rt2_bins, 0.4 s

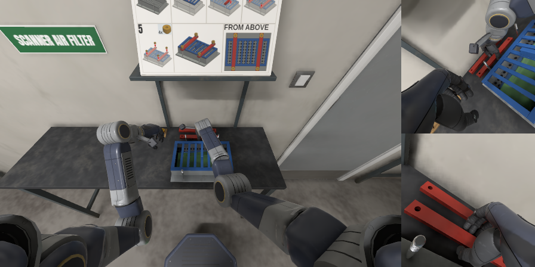R 676 11 15, 2 5 -100, 100 -3 2, 33, tips 15 22 124, 21 71 125, 4 70 125, -12 69 122, -28 72 109. L 501 194 172, 6 -3 -100, -94 35 -7, 26, tips 15 -27 124, 21 -67 125, 4 -68 125, -12 -68 122, -27 -70 109. Base. Head 0 49. Camera 112 1 684, 66 0 -75, 0 -100 0

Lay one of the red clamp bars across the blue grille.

0 128 128 128 128 128 128 200 128 132 128 128 124 128 128 123 128 128 122 128 128 123 128 128 128 128 128 128 128 185 128 128 128 128 128 128 128 128 128 128 128 128 128 128 128 128 128 128 128 128
